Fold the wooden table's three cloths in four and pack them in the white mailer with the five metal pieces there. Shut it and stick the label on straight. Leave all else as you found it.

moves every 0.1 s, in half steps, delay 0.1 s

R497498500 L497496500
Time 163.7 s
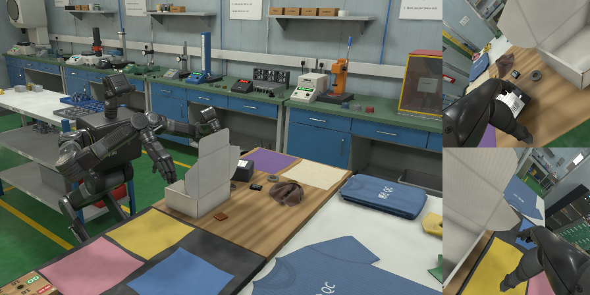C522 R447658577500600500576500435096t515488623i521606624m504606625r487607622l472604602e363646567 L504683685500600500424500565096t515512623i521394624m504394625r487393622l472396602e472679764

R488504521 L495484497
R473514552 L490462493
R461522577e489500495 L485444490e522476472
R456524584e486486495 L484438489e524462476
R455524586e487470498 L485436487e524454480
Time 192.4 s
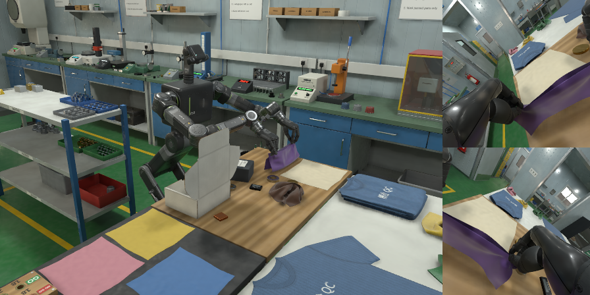C522 R572685703520597485577475441000t518539624i522552626m503546624r488547622l473588610e473658690 L604685744520597485423525559000t512459623i522453625m502449626r488453622l472451609e563670840

R469510520495500494500 L471508521493500493500
R468508522495500494500 L470508523494500491500
R467508523496500492500 L468508524496500492500
R468508522496500492500 L470508523496500492500
R470510518495500494500 L471508521495500494500
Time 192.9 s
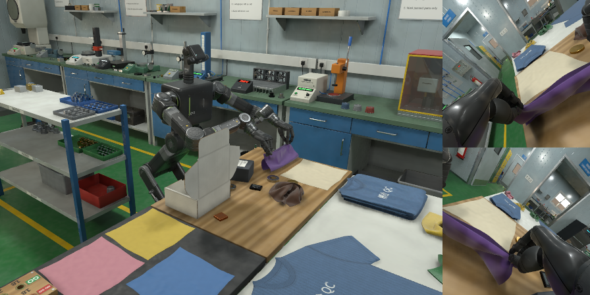C522 R566688707526595480575467443000t518539624i522552626m503546624r488547622l473588610e469662688 L598688749527594480425533557000t512459623i522453625m502449626r488453622l472451609e560673848

R471512517495500494500 L472512519495500494500
R470514518495500494500 L472512519495500494500
R471512517496500492500e488512496 L473514518496500492500
R471514517495500494500 L473514518496500492500
R471514517495500494500 L473514518496500492500
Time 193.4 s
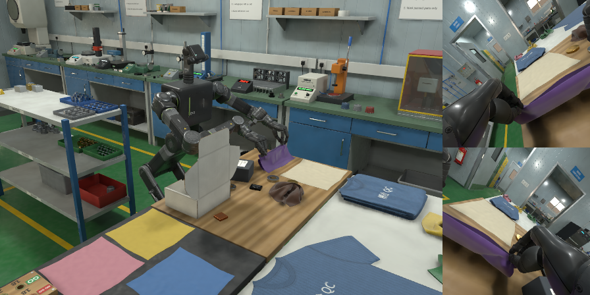C522 R560691712532592476573461444000t518539624i523552626m503546624r488547622l473588610e465666688 L592690754532592476427540555000t512458623i522453625m502449626r488453622l472451609e556676856

R473514518495500494500 L475514519496500492500
R478510514496500495500 L477510516496500495500
R483508510498500496500 L482508512498500496500
R489504505
R494500501498500499500
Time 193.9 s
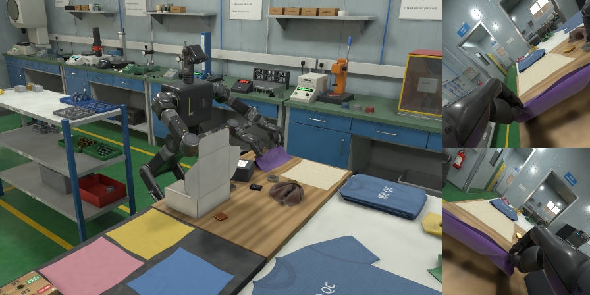C522 R555694716536589473571455446000t518539624i523553626m503546624r488547622l473588610e462670688 L587694758536589473429545554000t512458623i522453625m502449626r488453622l472451609e552678862

hold
hold
hold
R491504503 L492502504498500499500
R485508507500500497500 L487508508497500498500
R479514512498500496500 L481514513496500495500
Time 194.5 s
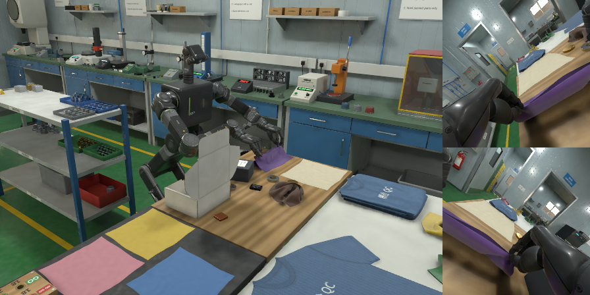C522 R555694716536589472571455446000t518539624i523553626m503546624r488547622l473588610e462670688 L586694758537589473429546554000t512458623i522453625m502449626r488453622l472451609e551678862

R477516516496502495500 L476518517e484498526
R473520518496502495500 L475520519496500495500
R473520518496500495500 L475520519496502495500
R473520518496500495500e491514503 L475520519496502495500
R473518518e493512503 L475518519498500496500
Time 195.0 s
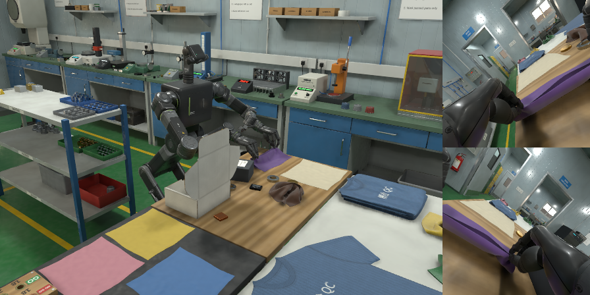C522 R550699720539587470569451447000t518539624i523553626m503546624r488547622l473588610e459674689 L582699762540587470431550552000t512458623i522453625m502449626r488453622l472451609e547678868

R473518518497500498500 L473518518498500496500
R475518519497500498500 L475518519498500496500
R478514514498500496500 L480514515
R483510510 L485510511
R489506505 L489504505
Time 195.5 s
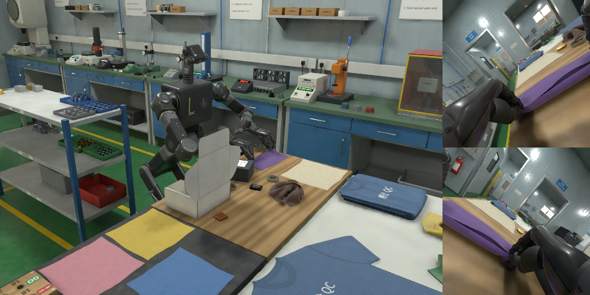C522 R544703724542585468568447448000t518539624i523553626m503546624r488547622l473588610e458678690 L576703766542585468433553552000t512458623i522453625m502449626r488453622l472451609e543679873

hold
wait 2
Lt509462477
Rt502532483i496477489m502494496r499503500l499499500 L500498500498500499500t507468483i497517491m503510494r500497500l500497500
Rt499513494i498494497m500507500r499509500l500492501 Lt505489494i499498499m502499497r499489501l499492501
Rt497493500i499508499m500515501r498520502l501487501 Lt503509500i500485501m501488499r500485500l499481501
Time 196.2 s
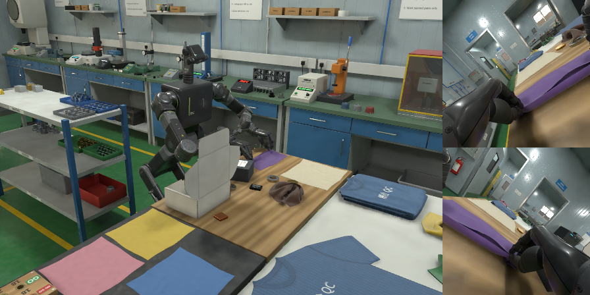C522 R543704725542585468567447448000t518539624i522553626m503546624r488547622l473588610e457678691 L575704767542585468433553551000t512458623i522453625m502449626r488453622l472451609e542679874

Rt497487501i499514500m500520502r499516500l501487500 Lt503515501i500482501m501487499r500482501l500485500
Rt497483502i499517499m501517500r500508500l500492499 Lt504519502i499482500m502485500r500489499
Rt498489501i499509499m501509500r500505499 Lt501511502i499491500m501492501l501495499
Rt500497500i500502499m500502499r501503499l499498500 Lt500503501i500498500m501497501
Rt500501500i500498500l500497499 Lm500501500
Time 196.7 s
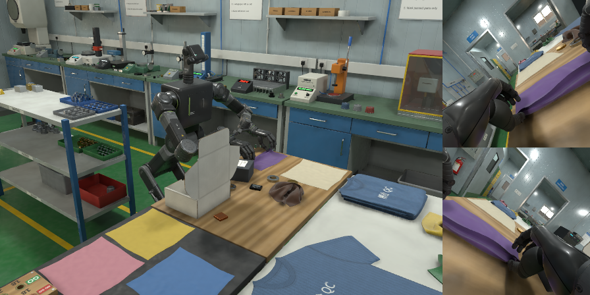C522 R543704725542585468567447448028t515526624i521569626m504568625r487564622l472573610e457678691 L575704767542585467433553551027t516474624i521432625m504432625r487433622l472433610e542679875

Ri500498500
Rm500499500
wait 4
R500500497 L498500499
hold
hold
hold
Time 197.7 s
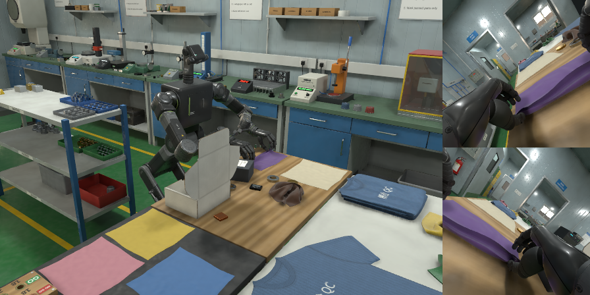C522 R543704725542585468567447448025t515527624i521567625m504567625r487567621l472569609e457678691 L575704767542585467433553551025t515473625i521433626m504433625r487433621l472431609e542679875

R498480499504500505500 L500480497505500506500
R497460500506500512500 L500460497511500512500
R501442498513500519500e523468492 L501442496516498519500
R502442497517500524500e528464491 L501440496518500523500
R509442491519500525500e529462493 L507442493519500525500
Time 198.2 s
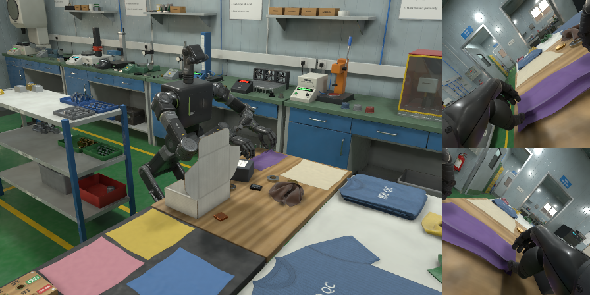C522 R543699725536589472571454446025t515527624i521567625m504567625r487567621l472569609e459676690 L575699767537589472429546554025t515473625i521433626m504433625r487433621l472431609e546676872

R511448488519498525500e528466495 L513448492521500527500
R517452483521500527500 L519452487521500527500
R522458479521500527500 L523458482521500527500
R528466473519500528500 L532464478521500527500
R531474470519500525500 L536472476521500527500
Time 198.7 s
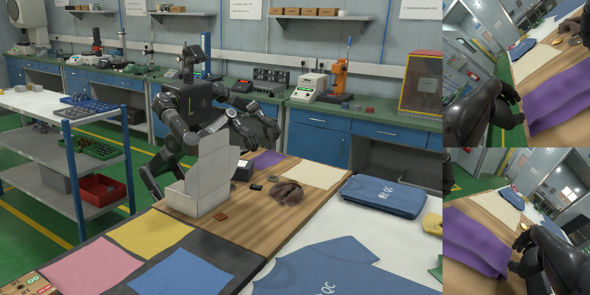C522 R546687723516598488578480441025t515527624i521567625m504567625r487567621l472569609e466667689 L578687765517598488422520559025t515473625i521433626m504433625r487433621l472431609e557671860

R528482471515500520500e522466500 L535480478516500523500
R522488476511500515500e515466496 L525488481510500517500
R510492485506500509500 L511494491506500509500
L502496497
hold
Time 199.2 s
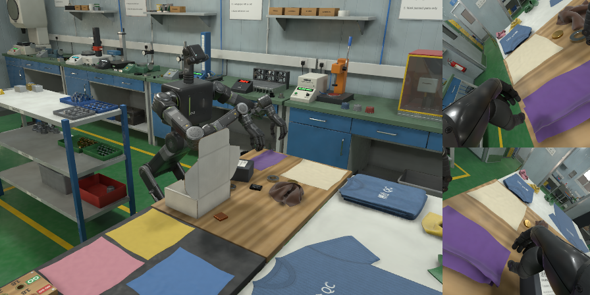C522 R552684717500600499580500440025t515527624i521567625m504567625r487567621l472569609e470660689 L585684761500600500420500560025t515473625i521433626m504433625r487433621l472431609e563669847

hold
hold
R506506492t500501500r500498500l500497500 L509506491t500497499i500502500r500502500l500502500
R513514485501502498500t501511497i500496499m500498499 L520512485501502498500t501489497i499506498m500502499
R522524476501504498500t500502500i500499500m500498500l500498500 L533522477500504497500t500497500i500502500m500501500
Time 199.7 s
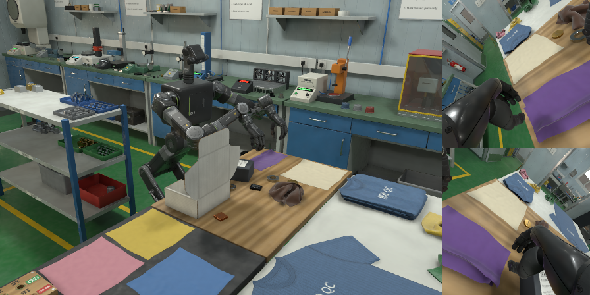C522 R552684717500600499580500440025t515527624i521567625m504567625r487567621l472569609e470660689 L585684760500600500420500560025t515473625i521434626m504433625r487433621l472431609e563669847

R524530473t501508498i500497499 L538528473498504499500t501491498i500504499m500503500
R524536473498504499500t502517495i500491498m500496499 L537536475498504499500t501486495i500507498m500504499
R523540474498504499500t500501500i500500501m500500501 L533540477500504500500t499504500i500499500m500501500
R519542477501504498500t500507498i500496499m500497499 L527542479500504497500t499509502
R515544479501504498500t498487504i500505502m500501501 L523544482500504497500
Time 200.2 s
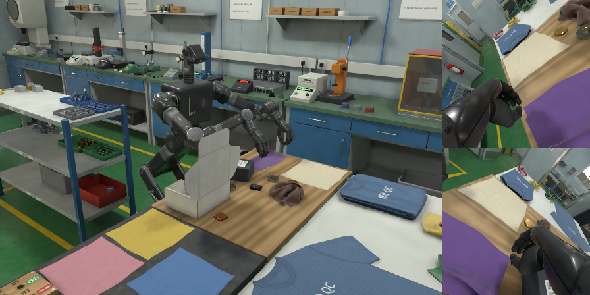C522 R558692711500600499578500437004t517542621i521559624m504563624r487565621l472567609e470662690 L594692755500600500422500563004t516459621i521441624m504437624r487435621l472433609e563671843

R511548484 L518546485i500498501
R509550487 L515550489e494510498
R504544491 L510544492
R502534494 L505532496
R500518497e498502499 L501516498
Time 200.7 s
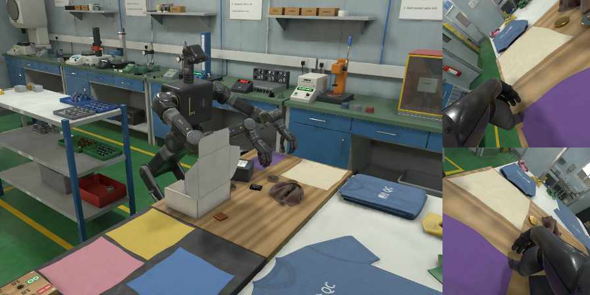C522 R561703707500600500577500436019t515530625i521564626m504564625r487565621l472567609e469667692 L599703751501600500424500564020t515471624i521436626m504436625r487435621l472433609e561674841

hold
hold
hold
L497498500
hold
R497496500
L496496499
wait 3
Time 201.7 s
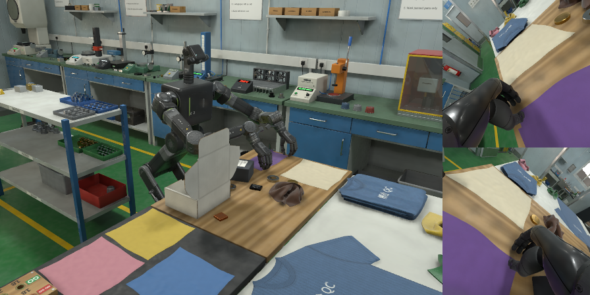C522 R561706707501600500577500436019t515530625i521564626m504564625r487565621l472567609e469667692 L599706751501600500423501564020t515471624i521436626m504436625r487435621l472433609e561675841

R498500499 L497500500
R498506499 L497506500
R497510500 L497510500
R497510500 L497510500
R497506500 L498506499
R497506500 L498504499
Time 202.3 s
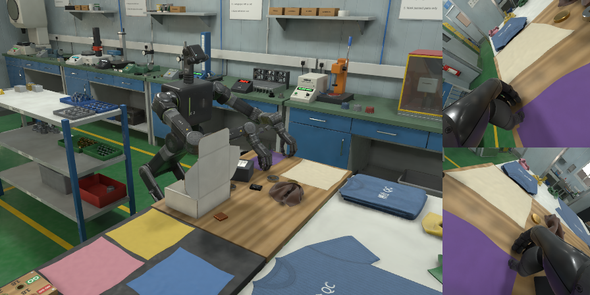C522 R562708707501600500577499436019t514530625i521564626m504564625r487565621l472567609e469668692 L599708751501600500423501564020t515471624i521436626m504436625r487435621l472433609e560675842

Rt501500500 L498506499
hold
Rt501499500
R498506499
Rt502498500
Lt500499501
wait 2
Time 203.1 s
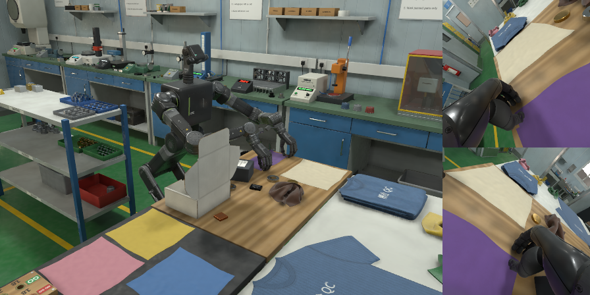C522 R561708707501600500577500436019t514530624i521564626m504564625r487565621l472567609e469668692 L599708751501600500423501564020t515471624i521436626m504436625r487435621l472433609e560675841

hold
Lt501499500
hold
Rt502501501i500496500m500497500r500498500l500498500 Lt501495500i500503500m500502500r500502500l500503500
Rt501503501i500494500m500495500r500496500l500495500 Lt500493500i500505500m500504501r500505500l500506500
Rt501504501i500493500m500495500r500496500 Li500506500
Rt501505500i500493500m500495500r500496500l501495500 Lt500493499i500506500m500505500r500505500l501506500
Rt501506500i500493500m500495500r500496500l501496500 L499506502t501494500i500506500m500506500r500505500l501506500
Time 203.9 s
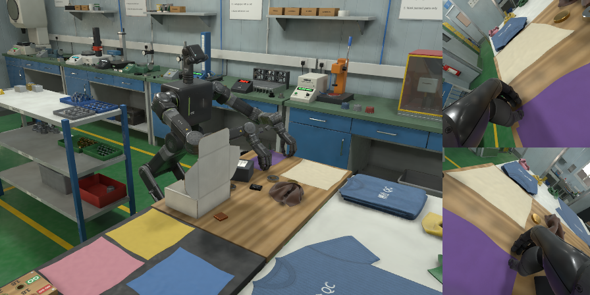C522 R561708707501600500577500436013t514531625i521559626m504560625r487562621l472563609e469668692 L599708751501600500423501564011t514466625i521440626m504439626r487439621l472438609e560675841

Rt501507500i500493500m500495500r500496500l500496500 Lt501494500i500506500m500506500r500505500l500506500
Ri500493499m500495500r500496500l500496500 Li500506500m500506500r500505500l500506500
R497506498t500506500i500493499m500495500r500496500l500496500 Lt500493499i500506499m500506499r500505500l500506500
Rt500507500m500495500r500496500l500496500 L498506499i500507498m500506499r500505500l500506500
Rt500508499i500497499m500494500r500495500l500496500 Lt500494499m500506499r500505500
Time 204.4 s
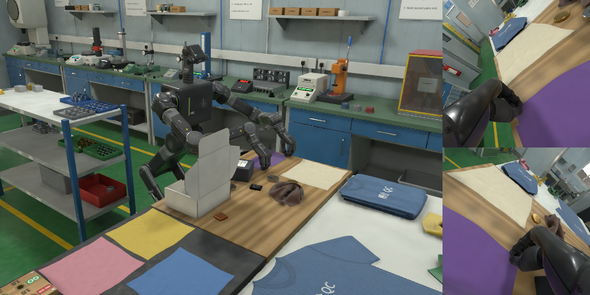C522 R562707707501600500577499436000t515538625i521550625m504553626r487556621l472557609e469668692 L599708751501600500423501564000t515459625i521448626m504447626r487446622l472446610e560675842

Rt500508499r500495500l500496500 Lt501496499i500502499m500501499r500506500
Rt501512495i499495498m500497498r500493500l500494500 Lt503482493i498510496m500504498
Rt503528488i498485494m501494496 Lt505467483i497519492m501508495
Rt506542477i497477489m501490493 Lt507459474i497524488m501511494
Rt507543474i497475487m501488493
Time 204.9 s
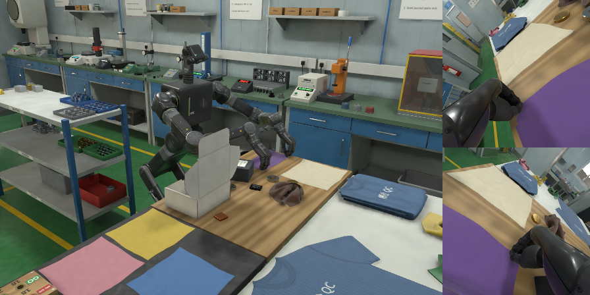C522 R561708707501600500577499436000t514543625i521551626m504548625r487548622l472550609e469668692 L599708751501600500423501564000t513455624i521450626m504451625r487453622l472451609e560675842

Rt507541475 Lt508463476
Lt508464478i497523488
hold
hold
R496492499 L497492500
R494480501 L496480502t508464477m502511494
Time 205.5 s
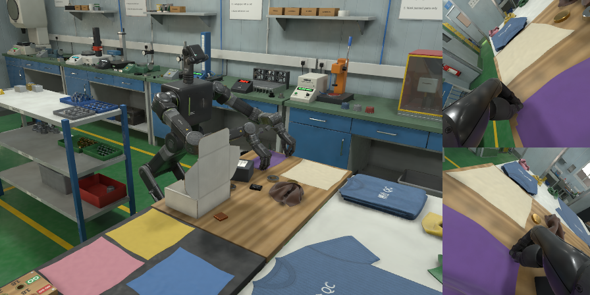C522 R562708707501600500577499436000t514548623i522550625m504548625r487547621l472548609e469668692 L599708751501600500423501564000t512451623i521452625m503451624r487453622l472451609e560675842

R494470501 L496470502
R493466503 L493466503
R493466503 L493466503
R494468501 L493468503t507464477
R497478500t501495501i499501500m500502500r500504500l500504500 L496478502t501506501i500499500m497499500r500498500
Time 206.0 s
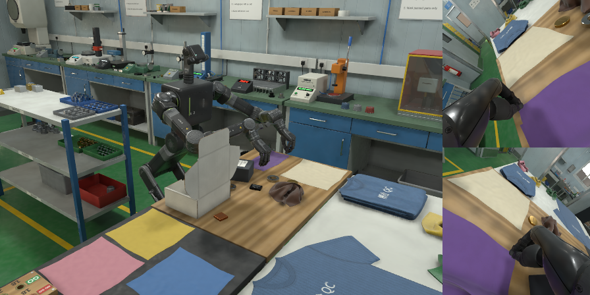C522 R561701707501600500577499436000t514548623i522550626m504548625r487547621l472548609e469666691 L599702752501600500423501564000t514451623i521452625m506450625r487453622l472451609e561674842

L497488500t500507501i500497501r500496500l500497500
R497498500t501496501 Lt500504499i501499500
Rt502513494i499491496m500497498 Lt501490495i500507498m499502499
Rt502515493i499490496 Lt501493496i500505498
Rt501510496i499493498m500498499 Lt501500500i500501500m500499501
Rt501503499i500496499m500499500 Lt500502500
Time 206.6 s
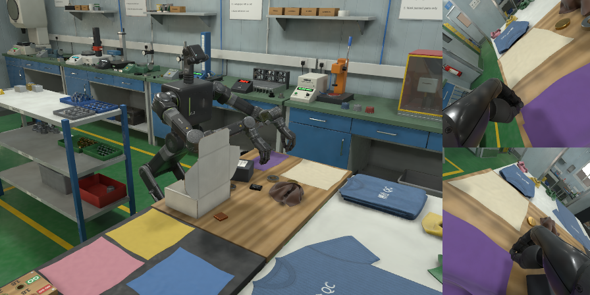C522 R561700707501600500577500436000t514546623i522552626m504550625r487551621l472552609e470665691 L599700752501600500423501564000t513452622i523450625m503449625r487450622l472448609e562673842

Rt500500499i500497499m500501500
Rt500499499i500498499m500501500
Rt500499499i500501500 Li499500500
Rt501503499i500501500 Li500499500
Ri500501500m500499500 Li500499500
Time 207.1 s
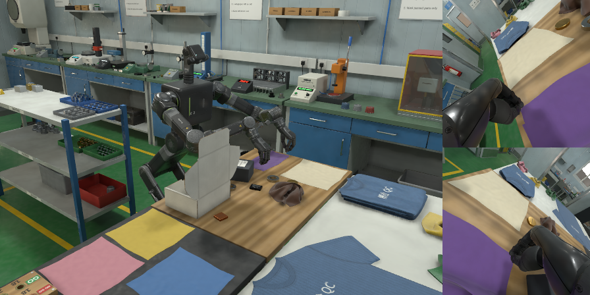C522 R561700707501600500577500436000t513541623i522549625m504551625r487551621l472552609e469665691 L599700752501600500423501564000t513455622i523450626m503449626r487450622l472448609e562673842

R496500502t501503499i501503500m500501500r500502500l500502501 L496500499t500501500i501498500m499499500r500498500l500498500
R492504504t501494500i501512503m500508501r500509501l499508501 L493504500500500503500t500507501i501493502m499494500r500494500l500494500
R490508508502502501500t501484501i501518502m499514501r500514501l500513501 L490506498t500514501i502486503m499490500r501492500l500490500
R490510508t501481501i501517501m500513500r500517500l501515500 L490506498500500503500t501515501i501484502m500488500r501492500
R491506509500500503500t500486500i499512499m500512499 L491506499m501492500r500491500l500493500
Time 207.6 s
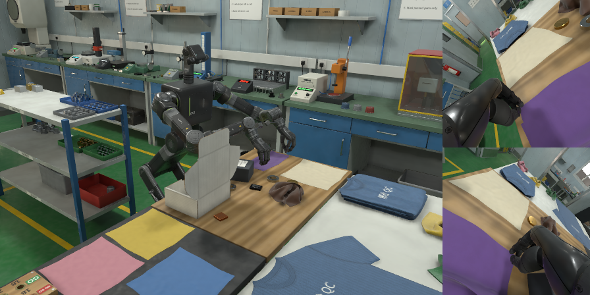C522 R560701708500600500576500436006t514536624i522557628m504558626r487558622l471559610e469666691 L598701752500600500423500564001t512461623i523447627m502443626r487445621l472442609e561673841

Ri499508499m501507500l501507499 Lt501505501i499491500r500494500l500495500
R496498502t500499500i499504499 Lt501501501i499498499
Rm500501500 Li498501499m501500500
Rt501501500l500501500 Lt501499500i499502498
Lt501499500i499501499
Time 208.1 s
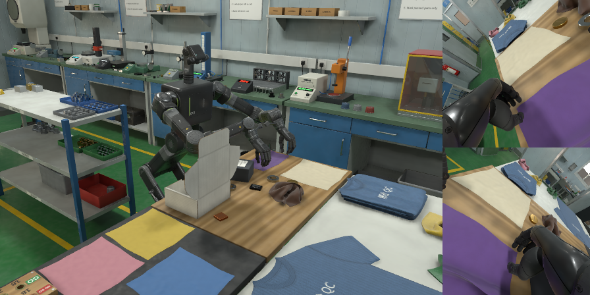C522 R559702709499600500576501436031t514523624i522570626m504569625r487570622l473571609e469667691 L597702752499600500424499564020t514471624i522436626m504436626r488436622l472434609e561674842

Rt501501500i499499500 Lm500501499
R498500499
R498506499501500498500 L497506500t501499501
R497516500 L497514500
R496522499 L497522500
R496522499 L496520499
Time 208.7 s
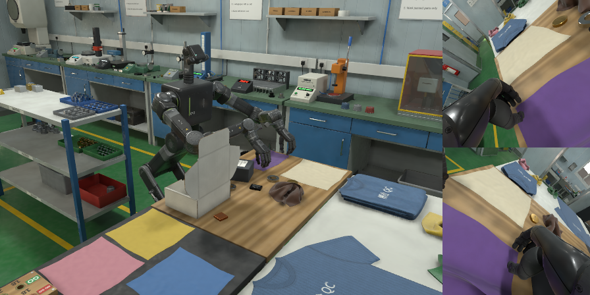C522 R559704709499600501576501436029t515524624i521569626m504569625r487570622l473572609e469667692 L597704752499600500423499564018t515470625i522436626m504437625r488436622l472434609e561674842

R497514500 L497512500
R497504500 L497504500
hold
L497498500502500501500
hold
